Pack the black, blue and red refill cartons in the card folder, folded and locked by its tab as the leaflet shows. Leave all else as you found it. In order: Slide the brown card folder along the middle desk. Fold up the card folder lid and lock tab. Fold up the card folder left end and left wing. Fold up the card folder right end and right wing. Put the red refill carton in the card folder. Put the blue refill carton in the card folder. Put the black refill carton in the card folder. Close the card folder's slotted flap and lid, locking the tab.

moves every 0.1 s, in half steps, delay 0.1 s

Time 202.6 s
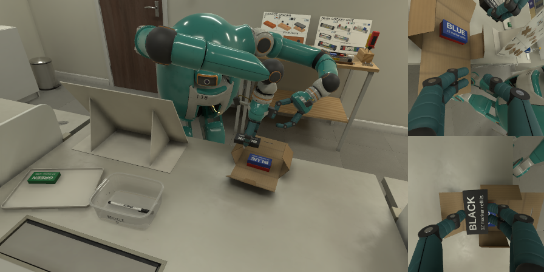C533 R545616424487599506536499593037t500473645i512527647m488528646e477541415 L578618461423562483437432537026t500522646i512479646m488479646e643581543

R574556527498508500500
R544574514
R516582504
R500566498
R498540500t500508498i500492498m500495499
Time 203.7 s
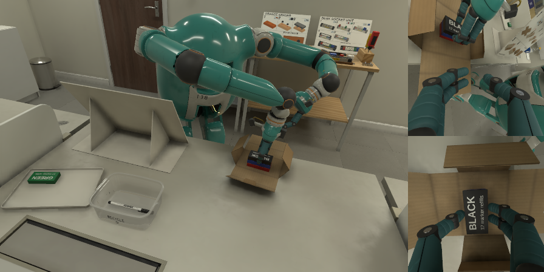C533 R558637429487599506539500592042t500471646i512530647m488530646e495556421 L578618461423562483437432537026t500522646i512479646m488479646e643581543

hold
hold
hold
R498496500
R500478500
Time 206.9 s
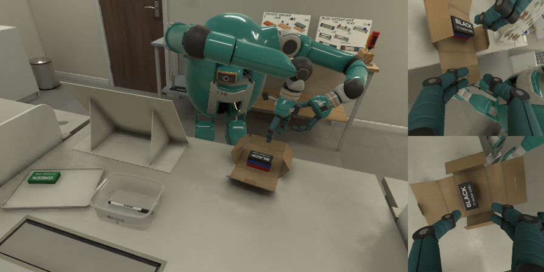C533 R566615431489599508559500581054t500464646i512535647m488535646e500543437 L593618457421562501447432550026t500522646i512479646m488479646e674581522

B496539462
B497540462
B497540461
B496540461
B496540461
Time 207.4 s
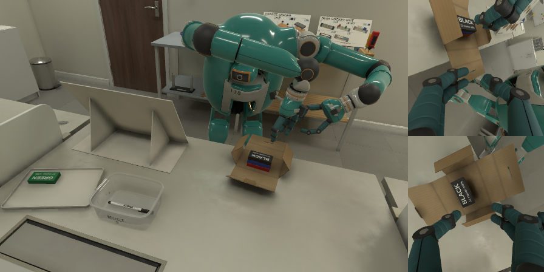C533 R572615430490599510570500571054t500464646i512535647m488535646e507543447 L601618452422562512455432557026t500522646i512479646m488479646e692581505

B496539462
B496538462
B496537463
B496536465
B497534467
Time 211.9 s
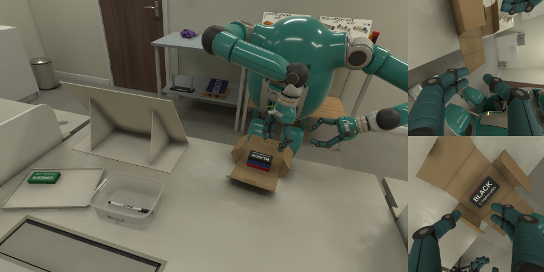C533 R566619425494600502462496592054t500464646i512535647m488535646e512548470 L612627448421552532463417542026t500522646i512479646m488479646e724587462

R486504497498464498500 L494508509506494501500
R486504499500464498500 L496508509508492500500
R486504499500462498500 L494506509506492499500
R484504498500462498500 L494506509506494501500
R484504498500464498500 L494508509506494501500
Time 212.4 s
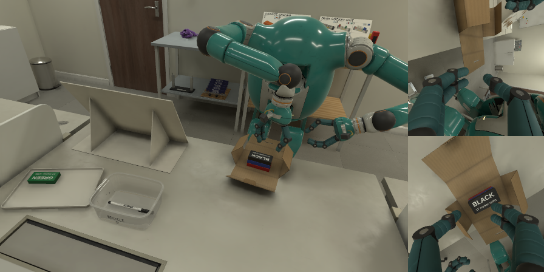C533 R563620424496600500432497573054t500464646i512535647m488535646e508549471 L610629450419550530460415534026t500522646i512479646m488479646e725589464

R484504498500464498500 L493510511506494499500
R486502499500462498500 L493508511506494499500
R486502497501462496500 L494506509506492501500
R484504496501464496500e488498508 L496506509506492501500
R486504499498466498500 L494506509506494499500
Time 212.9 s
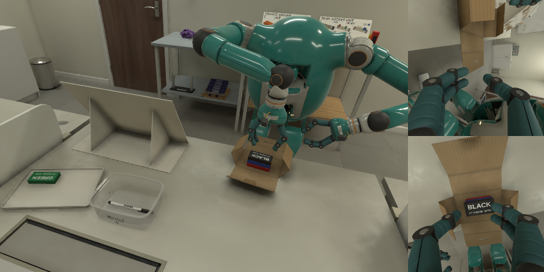C533 R559620424499600500411499546054t500464646i512535647m488535646e504551473 L608631453417548528459413526026t500522646i512479646m488479646e725590466

R492502500498478500500
L498502500502498500500
hold
hold
hold
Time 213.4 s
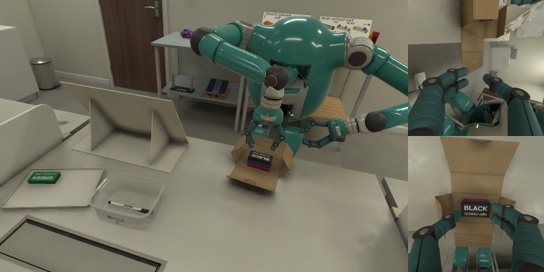C533 R557621423500600499405500530054t500464646i512535647m488535646e503551474 L607632454416547527458412522026t500522646i512479646m488479646e725591466

Rt500489502i500510501m500511502
Rt500467499i500532499m500530500
Rt500448488i500553489m500549491
Rt500450481i500553482m500555481
Rt500466482i500534484m500539482
Rt500483488i500518488
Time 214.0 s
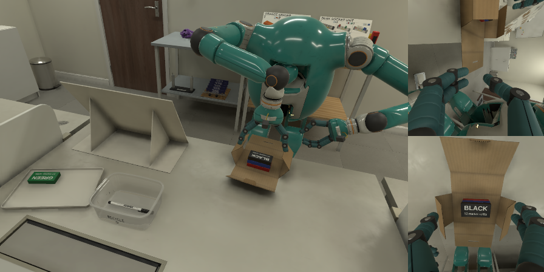C533 R557621423500600499405500530126t500409634i512591637m488590637e503551474 L607632454416547527458412522026t500522646i512479646m488479646e725591466

Rt500492493
Rt500494495
Rt500498498m500501499
R500502500t500503503i500495503m500496502 L502502502502500500500
R502512502t500505504m500495503 L501508504513496497500
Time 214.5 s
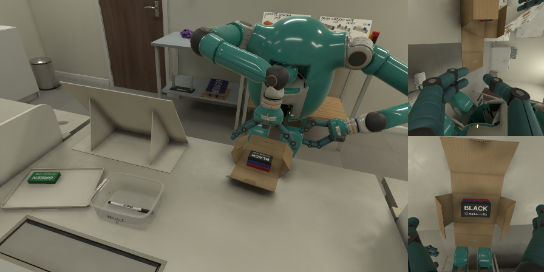C533 R557621423500600499405500530126t500398626i512601629m488602629e503551474 L607632454416547527458412522026t500522646i512479646m488479646e725591466

R505526505t500502501i500499501m500499501 L501514506528490494500
R507534506t500505504i500496503m500496503 L500518508534488494500
R507534506t500501501i500499501m500498501 L502518509534488494500
R505532505m500498501 L502518509532488493500
R503530503 L502518509534488494500
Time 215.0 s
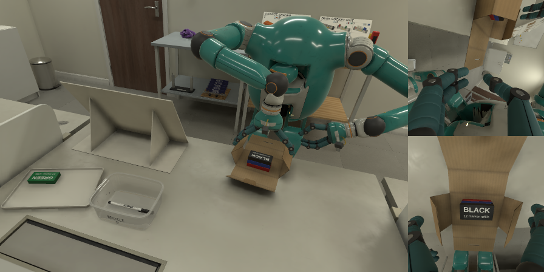C533 R558628425500600500405500530126t500404631i512596633m488596633e503554474 L608636456416544530453412498026t500522646i512479646m488479646e724593467

R502528502 L502518509535486492500
R500526502t500503503i500497501m500497502 L502518509535486492500
Rt500503502i500500499m500499501 L502518509534488494500
R500502500t500505503i500498501m500497502 L502520509534488494500
R500496500t500506504i500497502m500496503 L502518509532488493500
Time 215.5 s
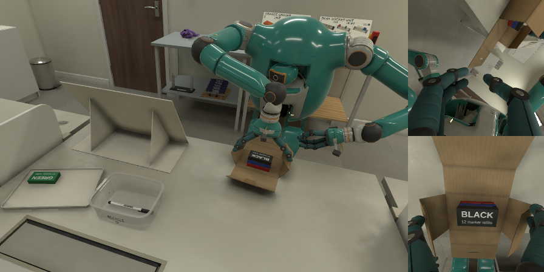C533 R559634425500600500405500530126t500405632i512594633m488594634e504558474 L608640458414540533450421465026t500522646i512479646m488479646e724596468

R498494500m500496502 L502518509534488494500
R498494502 L502518509534488494500
R498494502t500502501i500498501m500497501 L502520509534488494500
Rt500504503i500496502m500496502 L502520509535488492500
R500496500t500500501i500495503m500497502 L502518509533488491500
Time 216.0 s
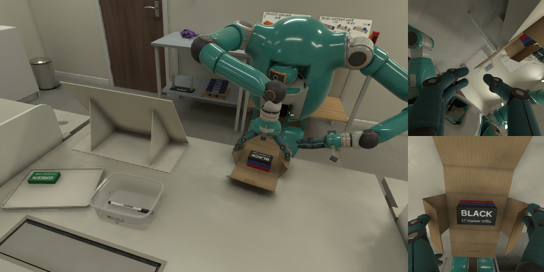C533 R558633425500600499405500530126t500411636i512591635m488589636e503557474 L609646461413533535451443434026t500522646i512479646m488479646e723599470

R500496500t500508506i500488508m500490507 L502518509532488493500
R498496500t500501500i500499501m500499501 L502518511534486494500
Rt500504502i500497502m500497502 L502518511534486494500
R498498502t500505503i500497502m500496502 L502518509534488494500
Ri500495503 L500518508532488493500
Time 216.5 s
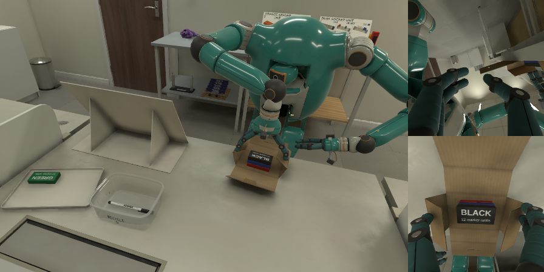C533 R558632425500600499405500530126t500415639i512585640m488585640e503556474 L609650463411529534457467416026t500522646i512479646m488479646e723601472

Ri500497502 L500518508532488493500
Rt500504502i500496502m500496502 L496516509532488493500
Rt500505502i500496502m500496502 L488514509530490495500
R498500500t500505502i500495502m500495502 L460510511519494496500
Rt500504502i500496502m500496502 L436508512
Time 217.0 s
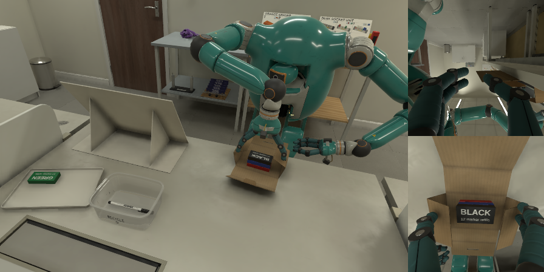C533 R558632426500600499405500530126t500422643i512579643m488579643e503556474 L608654465409524533466497406026t500522646i512479646m488479646e721604474

Rt500504502i500497502m500497502 L421506513
Rt500509504i500491504m500491504 L426504510
R500504500t500509504i500491504m500491504 L454500506
R500506500t500507503
R502510500t500506501i500494502m500494502
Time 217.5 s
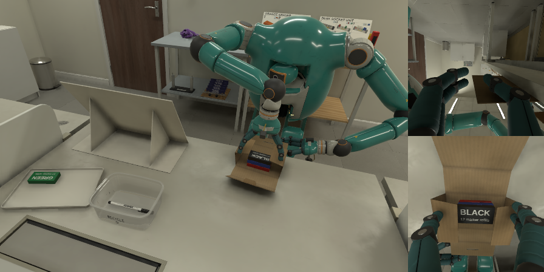C533 R557632425500600499405500530123t500431647i512571647m488570647e503556474 L591656468409524533466500406026t500522646i512479646m488479646e711613467

R502510500
R500510502502500500500
Rt500504501i500498500m500495501
Rt500505501i500498500m500494501
Ri500498500
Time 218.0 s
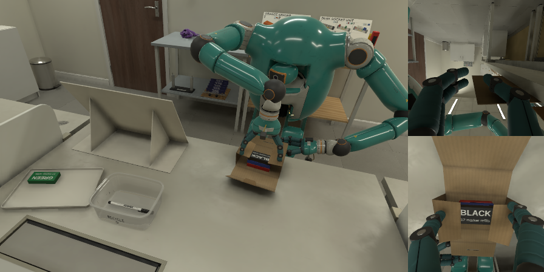C533 R558632425500600500405500530116t500433648i512565649m488568648e503557474 L591656468409524533467500406026t500522646i512479646m488479646e711612467

Rt500506501i500498500m500494501
hold
Rt500505500i500498500m500494501
hold
Rt500505500i500497500m500494501
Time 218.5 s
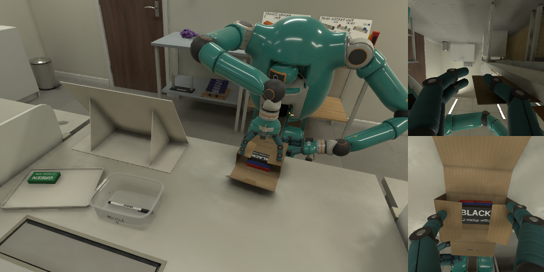C533 R558632425500600500405500530111t500436648i512563649m488566648e503557474 L591656468409524533467500406026t500522646i512479646m488479646e711612467

hold
Rt500505501i500497500m500493501
hold
Rt500502500i500500499m500495500
Rt500499499i500502499m500498500
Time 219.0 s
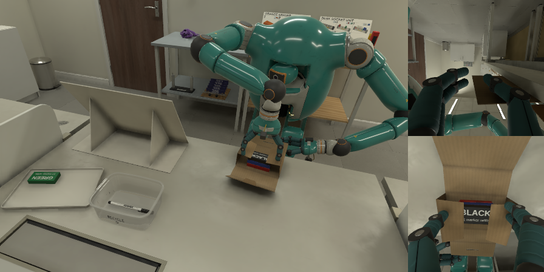C533 R558632425500600500404500530105t500440647i512559649m488563648e503557474 L591656468409524533467500406026t500522646i512479646m488479646e711612467

Rt500498499i500503499m500499500
Rt500497499i500503499m500500501
Ri500503499m500500501
Rt500498500i500503499m500499500
Rm500498500
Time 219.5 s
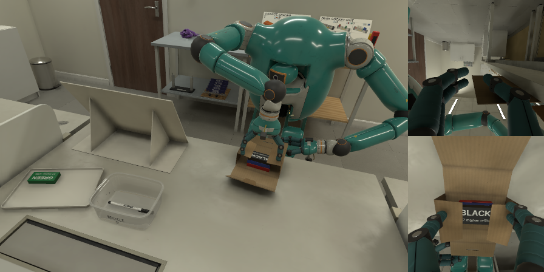C533 R558632425500600500405500530110t500436646i512562647m488566647e503557474 L591656468409524533467500406026t500522646i512479646m488479646e711612467

hold
hold
Rt500501500i500501500m500498501 L500496500
L500476500493500503500
L500452500487500503500
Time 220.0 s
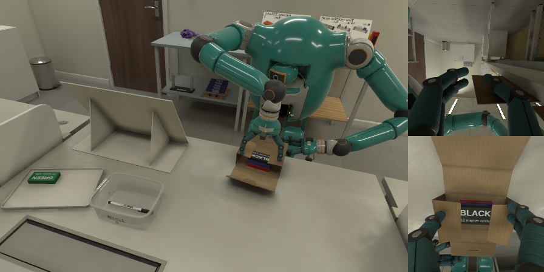C533 R558632425500600500405500530114t500434646i512564647m488566646e503557474 L591655468409524533467500406026t500522646i512479646m488479646e711612467

L497434493478502505500
L493426486472504506500
L487430475470504505500t500501500
L484440463468504505500
L479450456467504503500
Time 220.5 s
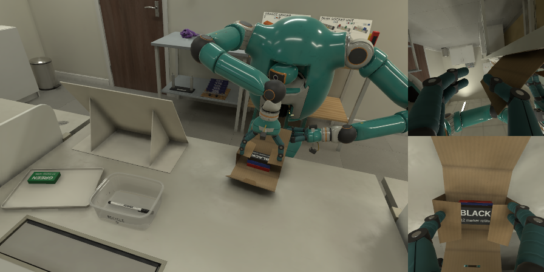C533 R558632425500600500405500530115t500434645i512564647m488567646e503557474 L590639465408527529465479409026t500522646i512479646m488479646e714601458

L477458450467504503500
Rm500498500 L474472445469502501500
L473486440473498500500
L470494442474496498500
L473502447474496496500
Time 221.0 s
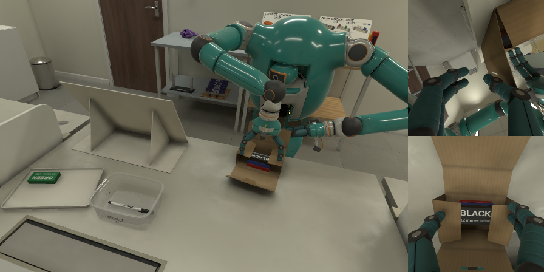C533 R558633425500600500405500530115t500434645i512564647m488566646e503557474 L584630451408533522464453419027t500522646i512479646m488479646e709592445

L480508461478494497500
L486512480482496498500e484492482
L491516484486496497500e497530512
L496524483492494498500t500501500e500538518
L497528485496496499500e498522510
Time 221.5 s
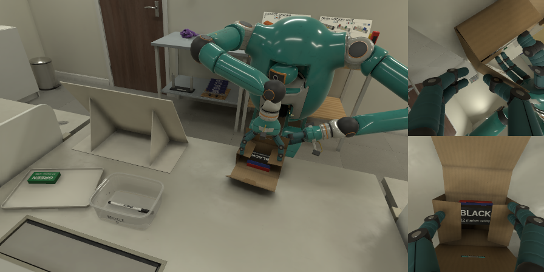C533 R558633426500600500405500530115t500434645i512565647m488567646e503557474 L579632442409539511465440428026t500522645i512479646m488479646e703589439

R500506500 L498528491e494512501
R498494498t500500501i500501500m500499501 L501520496e496506499
R497470493t500498500i500503500m500501501 L502512498
R491460469496498501500t500508500i500492500m500490501
R479476430489496504500t500512500i500488500m500488500 Lt500497499
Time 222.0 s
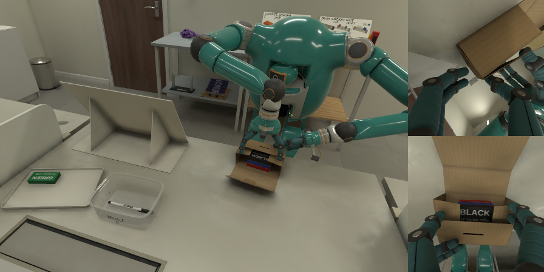C533 R557630425500600500405500530116t500433646i512566647m488566646e503556474 L578637440408539509467438429029t500524646i512479646m488479646e703592439

R473494404485496505500i500489500m500489500
R471500395480496506500t500506500i500489500m500489500
R467504394480496506500t500504500i500490500m500490500 Lt500496499
R462512397485498505500t500504500i500496500m500495500 Lt500496500
R463526410489498504500t500506500i500496500m500496500
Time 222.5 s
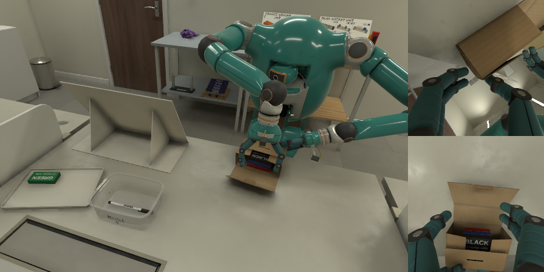C533 R549628398496599486404500527084t500447646i512548647m488548647e514558468 L578637440408539509467438429028t500524645i512479646m488479646e703592439

R469544427491500502500t500497500i500498500m500498500
R480562454496500501500t500501500i500494500m500495500 Lt500496499
R493576484500500500500t500504500i500499500m500499500 Lt500496499
R500564500502500500500
R502532502i500498500m500498500 Lt500496499
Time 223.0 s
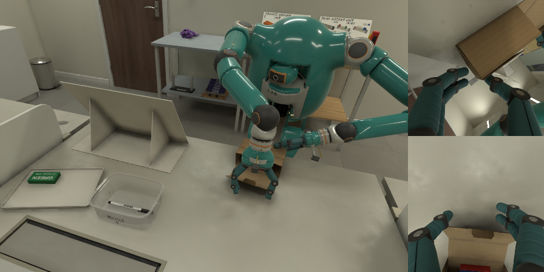C533 R544640385496598483404501527078t500449646i512544647m488544647e524567465 L578637440408539509467438429027t500523646i512479646m488479646e703592439

Ri500501500m500501500
Rt500502500i500498500m500498500
Rt500501500i500501500m500501500 Lt500495498
hold
hold
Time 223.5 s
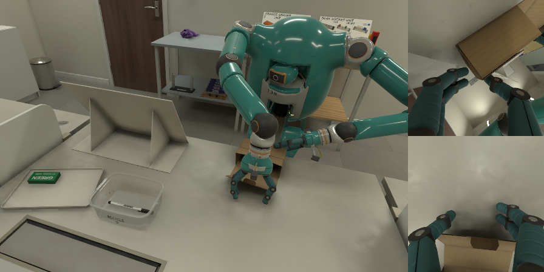C533 R544644385495598483404500527073t500454646i512544647m488544647e526569465 L578637440408539509467438429027t500523646i512479646m488479646e703592439

hold
hold
R505500515502500500500 L502506500t500497499
R512498529504500499500
R516492537509500498500
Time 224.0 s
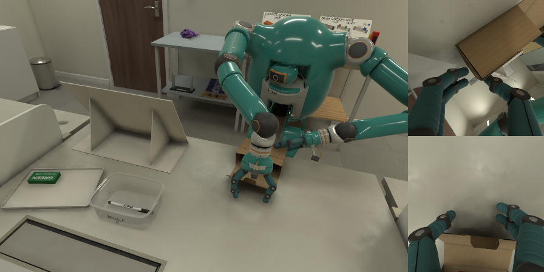C533 R545644387495599484404500527074t500454646i512545647m488545647e524569465 L578637440408539509467438429026t500522645i512479646m488479646e702592439

R520492539511500496500t500500499 L502506500
R520498539513500495500
R518508539517500496500
R518514539517498496500 Lt500497500
R517510535513498497500 L502506500
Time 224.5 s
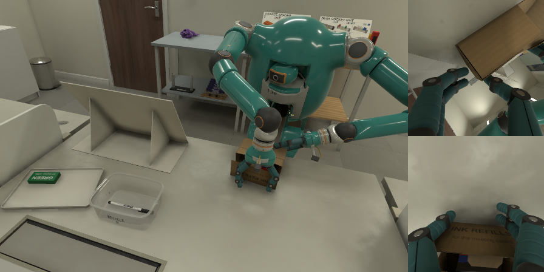C533 R550644398499600496404500527074t500454645i512545647m488545647e519568467 L578637440408539509467438429026t500522645i512479646m488479646e702592439

R511490525
R507470516
R508460518
R511460523500498498500
R509468525500488492500
